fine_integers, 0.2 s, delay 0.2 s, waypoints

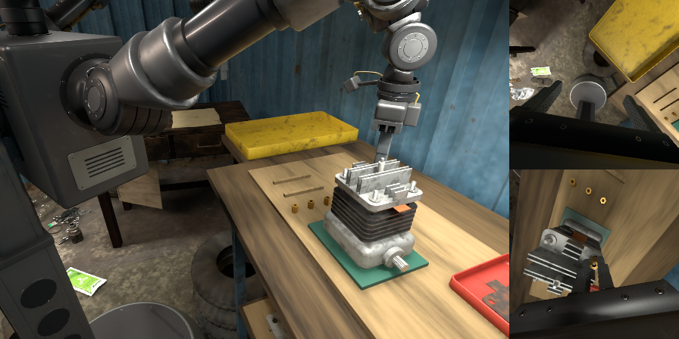R 402 -569 1032, 0 0 -100, 99 15 0, 13. L 551 49 1102, 0 0 -100, 0 -100 0, 110. Camera -173 -690 1297, 70 53 -48, 61 -79 0
40163,-56915,103249,-20449,-23831,-25,1304,55093,4880,110213,31411,7,-5,11000

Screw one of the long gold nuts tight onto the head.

40105,-57036,103234,-25695,-18055,-36,3,55088,4788,110222,31419,75,-7,11000
